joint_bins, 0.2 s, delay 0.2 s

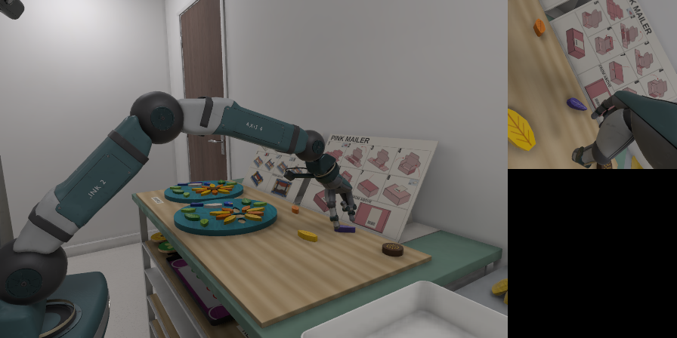R joints -13 37 72 33 -23, 740 154 68, 11 -22 -97, 86 52 -2, 41, tips 15 8 124, 15 85 125, 7 44 74. Torso joints 482. Base. Camera 313 -607 362, 23 96 -17, 97 -24 -3

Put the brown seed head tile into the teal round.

137 143 104 137 124 110 128 128 128 128 128 128 128 128 128 128 128 128 128
